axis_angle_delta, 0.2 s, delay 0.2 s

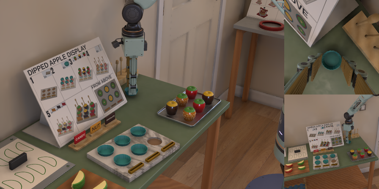R 816 0 44, 0 0 -100, 22 -98 0, 58. Base. Camera 686 1727 918, 4 -88 -47, -100 -6 3

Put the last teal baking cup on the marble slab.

position: -4.3 7.6 1.9; rotation: -0.84 -0.53 0.12 0.3; gripper: 5.4
base: 0.0 0.0 0.0
